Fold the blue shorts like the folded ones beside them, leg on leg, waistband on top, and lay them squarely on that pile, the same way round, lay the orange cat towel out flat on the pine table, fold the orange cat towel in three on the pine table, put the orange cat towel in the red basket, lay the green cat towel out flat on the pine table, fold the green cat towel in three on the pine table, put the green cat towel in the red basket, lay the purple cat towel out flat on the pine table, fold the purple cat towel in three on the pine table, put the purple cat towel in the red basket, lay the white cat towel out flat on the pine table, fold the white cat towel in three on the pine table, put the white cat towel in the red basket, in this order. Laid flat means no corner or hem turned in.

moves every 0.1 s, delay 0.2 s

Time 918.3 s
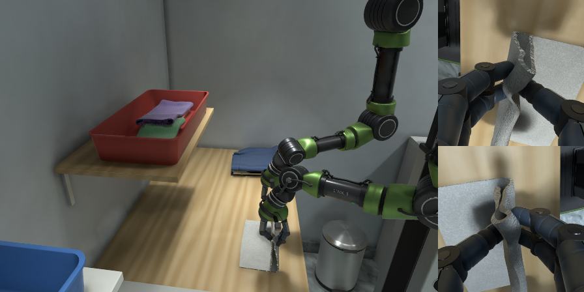C526 R554677481515599498597485480000t500491645i512508647m488508648e645602502 L547676435515599498401515507000t500508645i512495647m488495647e624602384

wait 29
L501500499500500499500
R503500500500500498500 L502500499500500497500
R504500500500500495500 L503500499499500495500
R505501499499500491500 L504501500498500492500
R505502499498501488500 L504503500498500489500
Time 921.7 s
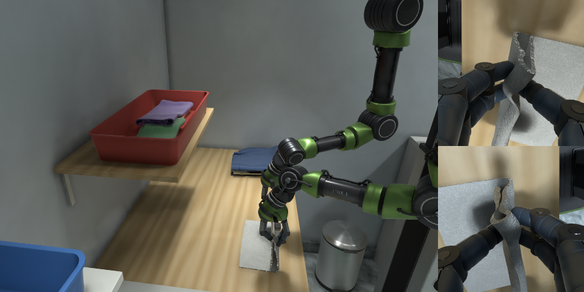C526 R555677481516599498597484480000t500492645i512508647m488508648e645602502 L548677435517599498402517507000t500508645i512495647m488495647e624602385

R503507499498501487500 L503507500498500487500
R500511500498500488500 L500511500498500487500
R494511500499500489500 L495511501498500489500
R489509501499500490500 L489509502498500490500
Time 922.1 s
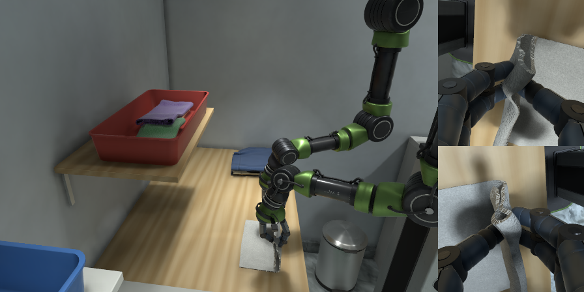C526 R556678481529596496593471480000t500492645i512508647m488508648e640602500 L549678435529596496405529506000t500508645i512495647m488495647e620602388

R485505502499500491500 L485505503499500492500
R483504503499500493500 L483503503499500493500
R482503502499500494500 L482503503499500494500
R482505502499500495500 L482505502499500495500
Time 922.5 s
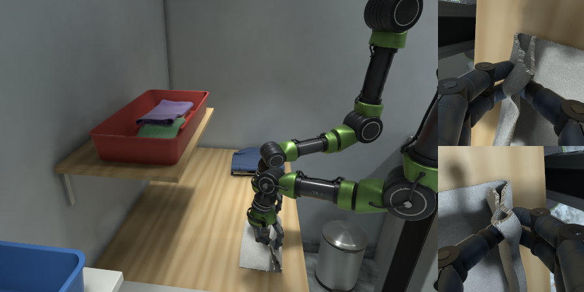C526 R552681481540591495589460480000t500492645i512508647m488508648e630602498 L545681435540591495409541506000t500508645i512495647m488495648e611602393

R482507503499500496500 L483507502499500495500
R483509503499500496500 L483509502499500496500
R484510502500500496500 L484510502499500496500
R485511502500500496500 L485511502500500496500
